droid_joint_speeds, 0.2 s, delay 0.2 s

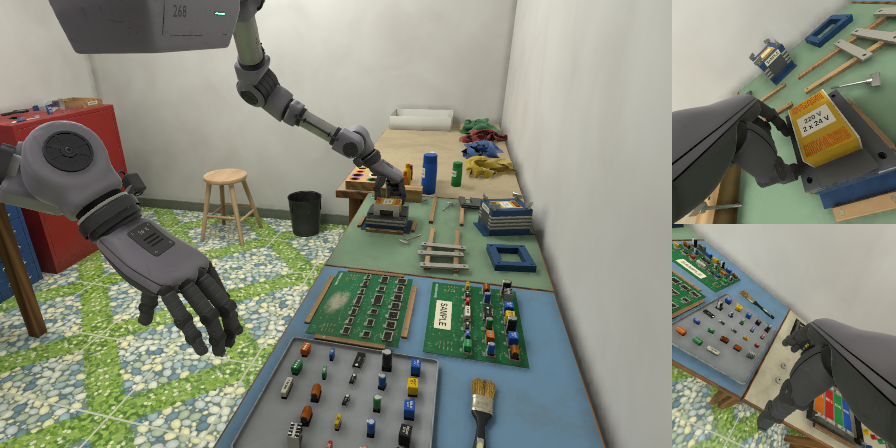R joints -66 53 136 -17 -39 66, 219 -350 1000, 0 0 -100, 100 0 0, 96, tips 15 -12 123, 26 105 124, 5 106 125, -16 106 122, -40 102 103. L joints -23 40 83 37 -24 6, 326 549 830, 1 1 -100, -99 -13 -1, 27, tips 15 -17 124, 23 -75 126, 5 -43 74, -11 -40 66, -27 -37 59. Torso joints 618. Base. Camera 513 -723 1316, -25 88 -40, 96 27 -2

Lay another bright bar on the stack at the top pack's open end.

[-0.06, 0.14, -0.03, -0.12, 0.02, 0.23, 0.00, 0.000, 0.000, 0.000, 0.000, 0.000, 0.000, 0.000, 0.000, 0.000, 0.000, 0.000, 0.000, 0.000, 0.000, 0.000, -0.12, 0.16, 0.14, -0.01, 0.00, 0.20, 0.73, 0.000, 0.000, 0.000, 0.000, 0.000, 0.000, 0.000, 0.000, 0.000, 0.000, 0.000, 0.000, 0.000, 0.000, 0.000, 0.000, 0.000, 0.000, 0.00]
